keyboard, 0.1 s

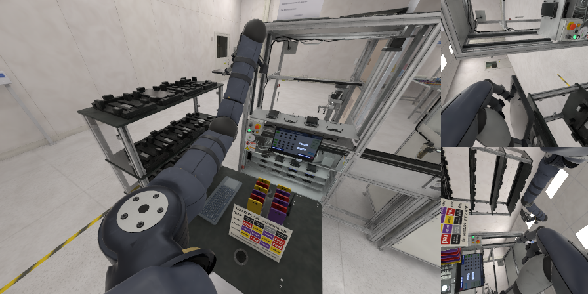R 308 525 5, 36 25 90, -71 -55 44, 72, tips 15 -12 123, 15 105 123, 6 43 74, -10 40 66, -22 39 60. L 43 96 740, -65 60 47, -56 4 -83, 47, tips 15 -5 124, 15 -89 125, 6 -45 63, -10 -43 56, -22 -42 51. Base. Head 57 34. Camera 818, 0 57 82, 100 0 0

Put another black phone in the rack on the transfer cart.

L> a16 f4 w14 k1 q1 x15
